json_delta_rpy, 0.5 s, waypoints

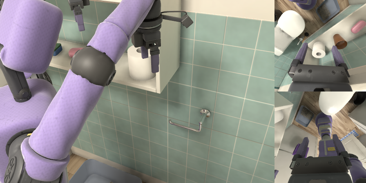R 368 42 1172, 0 0 -100, 0 -100 0, 68. L 226 304 1205, 0 0 -100, 0 100 0, 68. Camera 172 -545 1542, 20 77 -60, 95 -30 -7

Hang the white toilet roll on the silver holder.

{"right": {"position": {"x": 1.8, "y": 0.0, "z": -80.3}, "rotation": {"roll": 0.1, "pitch": 0.0, "yaw": 0.0}}, "left": {"position": {"x": 2.5, "y": -0.3, "z": -78.6}}}
